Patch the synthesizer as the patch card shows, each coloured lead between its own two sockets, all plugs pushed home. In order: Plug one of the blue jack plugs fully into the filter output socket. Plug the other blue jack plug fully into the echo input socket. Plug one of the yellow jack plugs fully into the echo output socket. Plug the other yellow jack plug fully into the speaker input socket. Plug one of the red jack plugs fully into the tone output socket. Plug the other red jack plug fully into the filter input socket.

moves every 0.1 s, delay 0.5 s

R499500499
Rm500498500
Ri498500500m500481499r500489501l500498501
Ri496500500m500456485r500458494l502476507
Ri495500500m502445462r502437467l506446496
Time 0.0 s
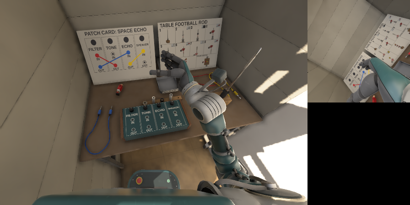C555 R503560336408489537537502593096t515488623i521606624m504606625r487607622l472604602e571627251 E500555

Rm502460457r503450448l507440468
Ri498500500m502483470l505463455
Rr501497480l501490465
Rm500499494l500500486
Ri500499500m500500495r500501495l500501494
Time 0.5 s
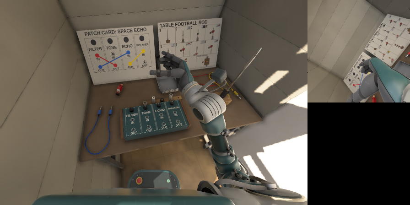C555 R503561336408489537537502593085t515488623i518605624m504571617r487576620l473588608e571627251 E500555

Rt500506501i500494501
R498500499t500511501i500489501
R497500499t500512501i500486501
Rt500513500i500486500
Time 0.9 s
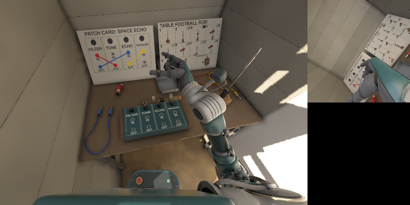C555 R503561336408489537537502593071t515488623i515605624m506543579r490539570l478538564e571627251 E500555

Rt500512500i500487500
Rt500513500i500487500
Rt500513500i500488500
Rt500511500i500488500
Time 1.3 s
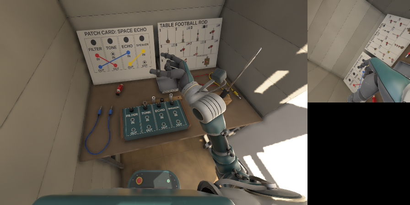C555 R502561336408489537537502593058t515496624i515596625m506543574r490540566l479539560e571627251 E500555

R499500499t500509500i500490500
R499500498t500509500i500496500
R498500498t500499500
R498499498t501514497i502484496m500500499r500500498l500500499
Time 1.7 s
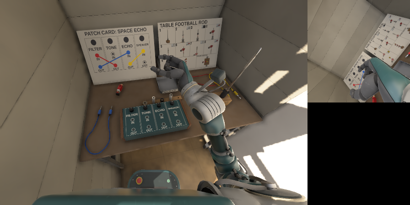C555 R502561336408489537537502593034t515512624i515578625m506543574r490540566l479539560e571628251 E500555

Rt500502500i499498500m500501500r499500500l501500500
Rt501511498i501491498r500500499l500500499
Rt502527490i503478490m500500497r500501498l500500498
R499499499t499498501i499505501m500500501r500500501l500500501
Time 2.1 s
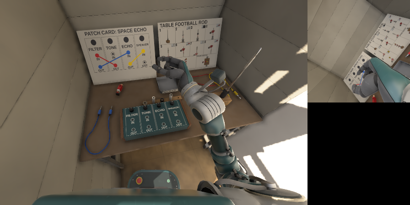C555 R502561336408489537537502593017t515523624i516569625m506543574r490540566l479539560e571628251 E500555

R499495499t499489503e501495499
R499489499m500500502e501488499
R499481499e501481499
R499475499e501477502
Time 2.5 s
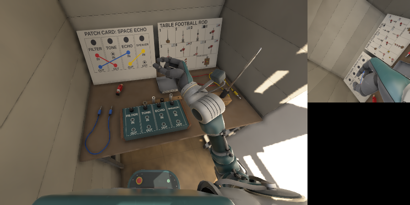C555 R502561336408489537537502593004t516532623i517559624m506544574r490540565l479539559e571628251 E500555

R499470499e501475506
R499473499l500500499e501476504
R499477499e501478500
R499479499e501478498
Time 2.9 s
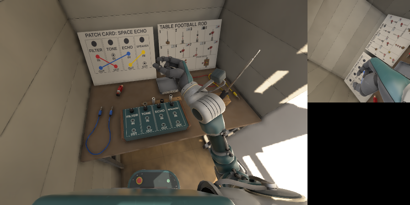C555 R502560336408489537537502593012t515528624i516566625m506544574r490540566l479539560e571629251 E500555

R498478499e501478498
R498478499e501477499
R499478499e501477499
R499477499e501478500
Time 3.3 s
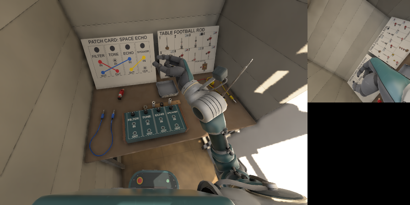C555 R502559336408489537537502593013t515527624i515566625m506544574r490540566l478539560e571628253 E500555

R499478499e501478499
R499480499e501478497
R499485499e502479492
R499491498e502487493
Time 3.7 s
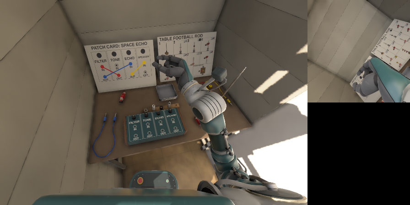C555 R502559336408489537537502593013t515527624i515566625m506544574r490540566l478539559e570628253 E500555

hold
hold
hold
hold
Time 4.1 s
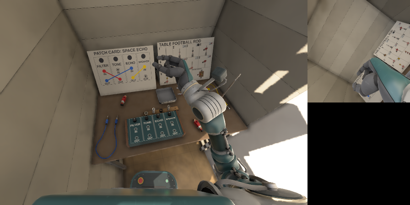C555 R502559336408489537537502593013t515527624i515566625m506544574r490540566l478539559e570628253 E500555

R498499499
B500500506
B500500518
B500500536
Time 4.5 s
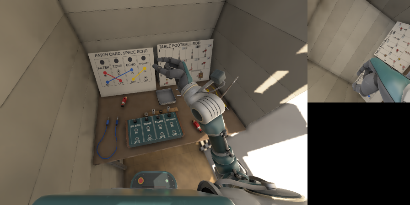C555 R502561336408489537537502593013t515527624i515566625m506544574r490540566l478539559e571628251 E500555

B500500552
B500500565
B500500572
B500500574
B500500571
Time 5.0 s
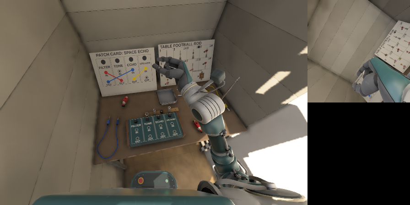C555 R502561336408489537537502593013t515527624i515566625m506544574r490540566l478539559e570628251 E500555

B500500564
B500500553
B500500538
B500500520
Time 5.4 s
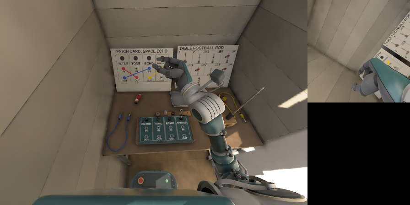C555 R502561336408489537537502593013t515527624i515566625m506544574r490540566l478539559e570628251 E500555

hold
hold
hold
hold
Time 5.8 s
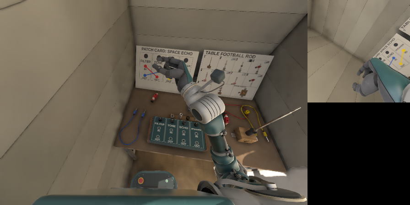C555 R502561336408489537537502593013t515527624i515566625m506544574r490540566l478539559e571628251 E500555

hold
E497501
E478506
E448514
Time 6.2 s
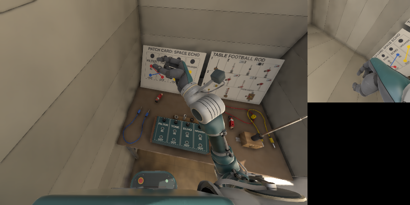C555 R502561336408489537537502593013t515527624i515566625m506544574r490540566l478539559e571628251 E500555

E416522
E397527
E400527
E425520
hold
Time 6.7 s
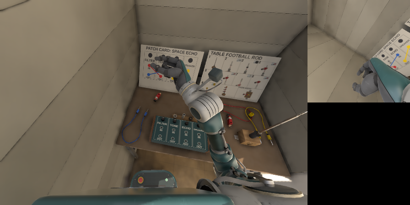C555 R498560336407489534534502594013t515527624i515566625m506544574r490540566l478539559e570628254 E498555

hold
hold
hold
hold
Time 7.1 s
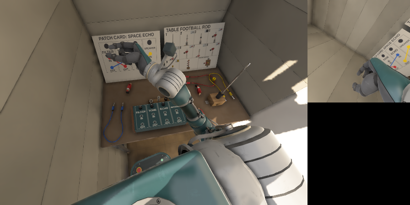C561 R458559330401489496496502600013t515527624i515566625m506544574r490540566l478539559e556626282 E476561

hold
R499500498
R498504497501498497500
R496508496501496494500
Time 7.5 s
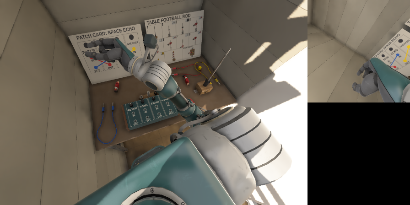C563 R449558326402489486485502599013t515527624i515566625m506544574r490540566l478539559e551625288 E470563

R494512497502494491500
R492515496503492488500
R491517495504490485500
R491518495505489484500
R491518495506489484500
R490518495507489484500
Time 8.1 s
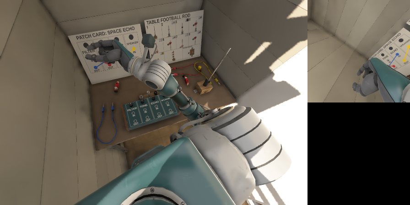C563 R448561326402494482482502598013t515527624i515566625m506544574r490540566l478539559e553624290 E470563

R490518494507489484500
R490518494507489484500
R490518495508489485500
R490518495509489485500
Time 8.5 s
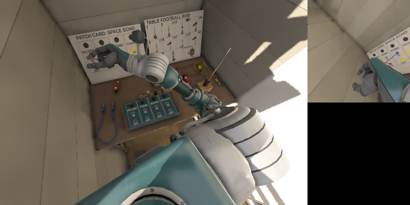C563 R444569324406515469469502595013t515527624i515566625m506544574r490540566l478539559e559615301 E470563

R490519494509489486500
R490518494509489486500
R489518494510489486500
R489518494511489486500
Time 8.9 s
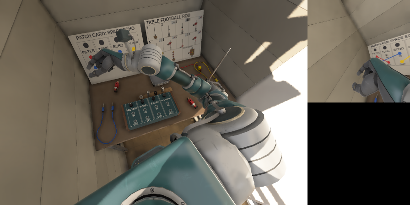C563 R441577322417537458455501589013t515527624i515566625m506544574r490540566l478539559e561606312 E470563

R489519494511489487500
R490519494511489488500
R490519493512489488500
R490519493512489488500
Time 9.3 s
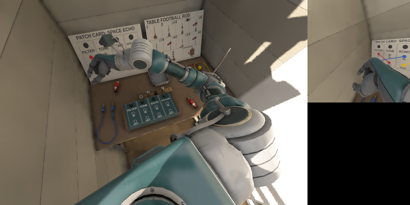C563 R438585320434558452442501581013t515527624i515566625m506544574r490540566l478539559e557600319 E470563

R489519493513489489500
R489519493513489490500
R490520493514489490500
R491520494514489490500
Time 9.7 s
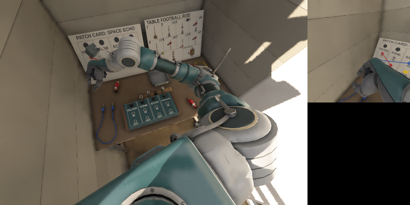C563 R435594318454575453430501571013t515527624i515566625m506544574r490540566l478539559e549596324 E470563

R491520493514489491500
R490520493514489492500
R490520493515489493500
R491521493516490493500
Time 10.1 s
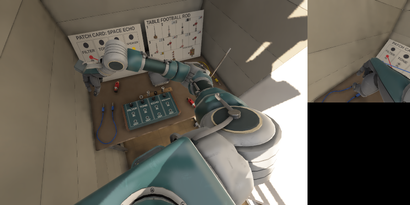C563 R431603316473588462420501559013t515527624i515566625m506544574r490540566l478539559e541593328 E470563

R491520493516489493500
R491520493515489494500
R492521493515489494500
R492522493516489495500
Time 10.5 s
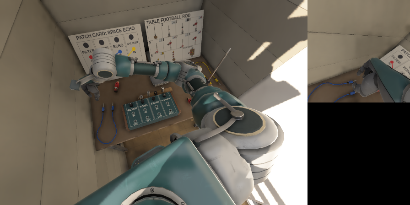C563 R428612315490597477411501546013t515527624i515566625m506544574r490540566l478539559e533591329 E470563

R492522493517489496500
R493522493517490496500
R493522493516490497500
R493522494516489498500e491501498
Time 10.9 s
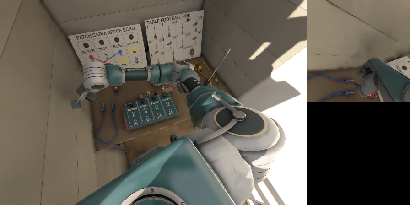C563 R425620313501600498405501532013t515527624i515566625m506544574r490540566l478539559e526591330 E470563

R494523495516489498500
R494523495517489499500
R495524495517489499500
R496524495517489500500
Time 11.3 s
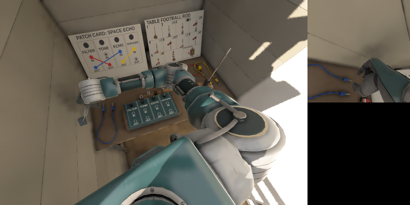C563 R423629312506597522402502518013t515527624i515566625m506544574r490540566l478539559e520592328 E470563

R496523497516490501500
R496523498514491501500
R497522500510494501500
R498519501505496500500
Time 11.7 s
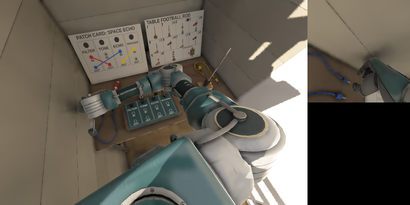C563 R420638311503590544400502502013t515527624i515566625m506544574r490540566l478539559e517593327 E470563

R499512501502498500500
hold
hold
hold
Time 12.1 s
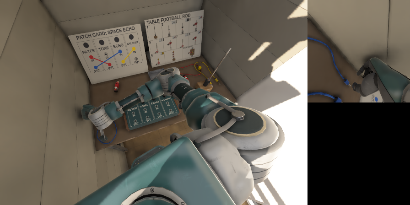C563 R418648311496578562401503489013t515527624i515566625m506544574r490540566l478539559e516596325 E470563

hold
hold
hold
R500499500
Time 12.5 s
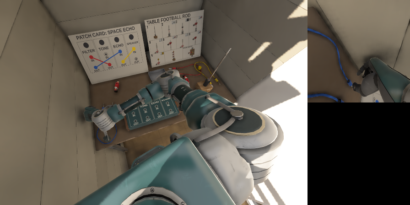C563 R418652312494577564401503487013t515527624i515566625m506544574r490540566l478539559e516598323 E470563

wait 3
R501506504
R503512510e506499502
R504516514e508499502
R503515514501500501500e507500501
R501514510
R500512507t500503500i500498500
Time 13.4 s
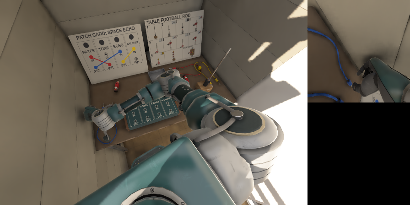C563 R418652312494577564401503487013t515527624i515566625m506544574r490540566l478539559e516598323 E470563

R499509503t500505500i500496500
R500508500t500505500i500496500
Rt500504500i500495500
R501504499t500504500i501495500
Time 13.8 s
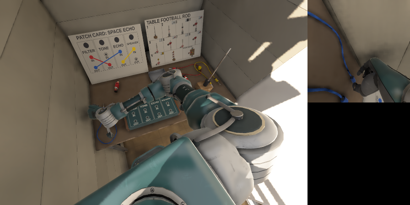C563 R419657317494576564401503487013t515527624i515566625m506544574r490540566l478539559e519598324 E470563

Rt500504500i501494500
R501504499499500499500t500504500i501493500
Rt500502500i501493499
Rt500505498i501493497r500500499
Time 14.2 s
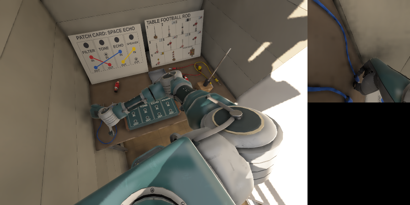C563 R419661320493576565401502487008t515531624i515563625m506544574r490540566l478539559e519599323 E470563

Rt502514495i503485494m500500497r500500497l501500498
Rt502521491i504477490
R502501499t502520492i504475490m500500497r500500497l501501497
R503498499m500500497r500500497
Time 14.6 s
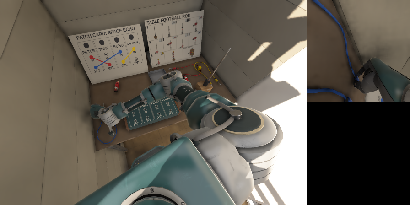C563 R419661320492576565401501487003t515535625i515561627m506544574r490540566l478539559e519600323 E470563

R502494499m500500497r500500497l501500498
R502491497t504519492i499476489m500500497r500500497l500500498
R501485498t507519492m500500497r500500497l500500498
R500481499t509513496i497484493m500500497l500500498
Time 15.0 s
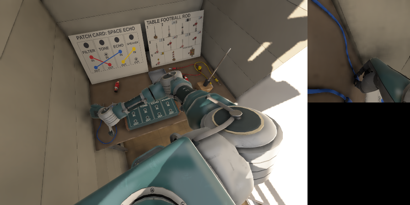C563 R419661320492576564401501487000t515537623i515560626m506544572r490540564l479539558e519600323 E470563

R500487499t509509498i499490497m500500497r500501497l500501498
R499494499i500491497m500500497l500501498
Rt502511497
Rm500501498r500501499l500501499
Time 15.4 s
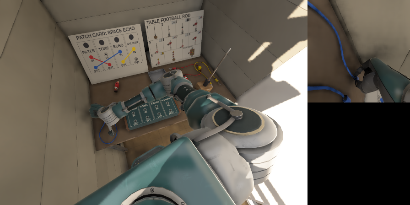C563 R420659319493577564401502487000t511538623i522558626m506544569r490540561l479540555e520598324 E470563

hold
R500495498t500514495i502487495r500502499
R501486498t500515494i502486494e499491506
R502476498498501500500t500516494i503484494
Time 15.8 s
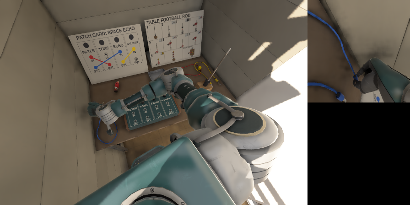C563 R420654319493577564401502487001t518535624i516559626m506544565r490541557l478541552e520596325 E470563

R504470498494502499500
R506467498489504499500
R510467498485506498500
R513470496482507499500
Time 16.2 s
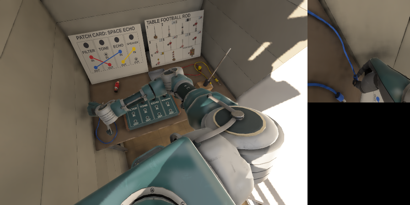C563 R419653319493577564401502487002t518535624i516558626m506545563r490542556l478542551e520596325 E470563

R517473494481507499500e516484510
R520476493481507499500
R523479493482507500500t499517494i502482493
R525482492482507500500t499516495i502484494
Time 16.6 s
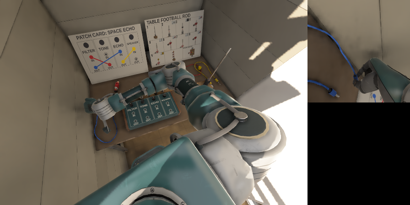C563 R421642319496581558401502490001t518536624i516559626m506545563r490543556l478542551e521590329 E470563

R527485491482507501500
R528487491482507501500
R529490491482507502500
R529491490481507503500
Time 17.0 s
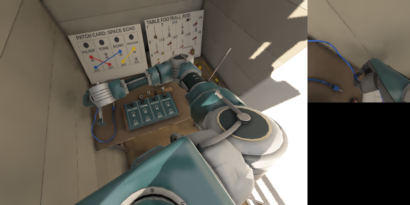C563 R428631316501594535400501499001t518536624i517559626m506545563r490543556l478542551e527584333 E470563

R530493490481507503500
R530494490482507503500
R530496490482506503500
R530498490482506504500
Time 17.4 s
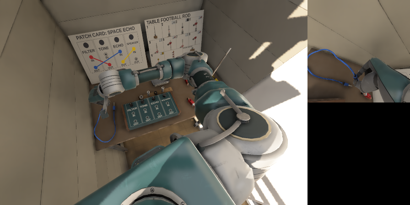C563 R439625312502599511400501509001t517536624i516559626m506545563r490543556l478542551e539582333 E470563

R530500490482507505500
R530502489482507505500
R530506489482507505500
R528511490483507506500
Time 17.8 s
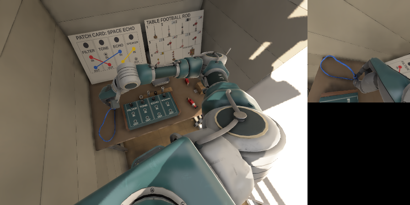C563 R450621307497599485402499519001t517536624i516559626m506545563r490543556l478542551e555581330 E470563

R524518491483507506500
R518523494485506505500
R511524496488505505500
R505523498492503503500e505503494
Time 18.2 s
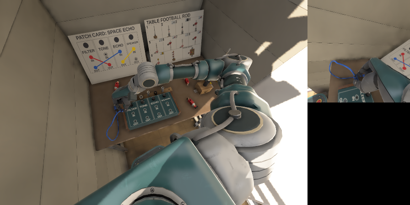C563 R462621303487591461404499528001t517536624i516559626m506545563r490543556l478542551e573578323 E470563

R502521498e500504498
R500515498499500501500e499503500
Re500502499
hold
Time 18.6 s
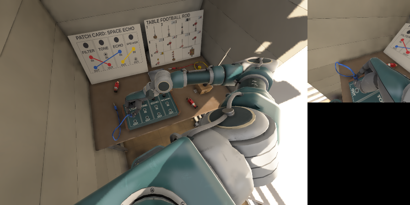C563 R472627299476579444407499538001t517536624i516559626m506545563r490543556l478542551e586575315 E470563

Rt499516494
hold
hold
hold
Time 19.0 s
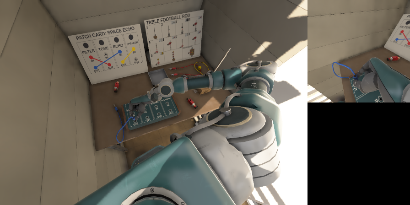C563 R473635299471574439409498541001t517536624i516559626m506545563r490543556l478542551e587577314 E470563

hold
R499500498
hold
hold
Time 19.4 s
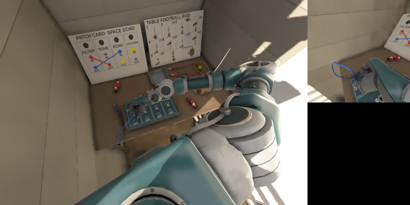C563 R473635299471574439409498541001t515536624i516559626m506545563r490543556l478542551e587577313 E470563

Rt503516494
hold
R499500499499500499500
R498501501493500498500
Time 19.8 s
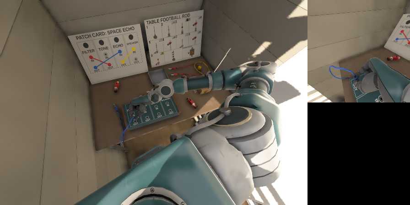C563 R473635299471574439409498541001t514536624i516559626m506545563r490543556l478542551e587577313 E470563

R497502503488500497500
R497502502490500497500
hold
R500499498499500500500
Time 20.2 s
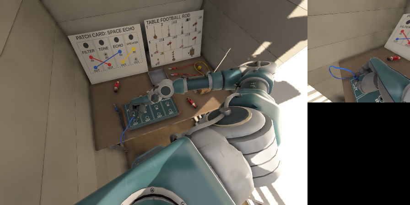C563 R473636299471574439409498541001t514536624i516559626m506545563r490543556l478542551e587577313 E470563

hold
hold
hold
R499501499501500501500
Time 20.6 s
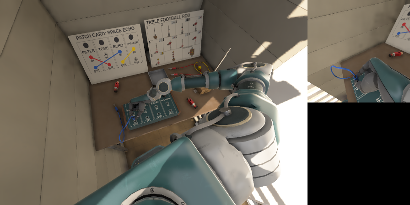C563 R473636299473567430409506541001t515536624i516559626m506545563r490543556l478542551e585579314 E470563

R499501499502500503500
R500503498
R500506498t504516494
R499507499501500501500
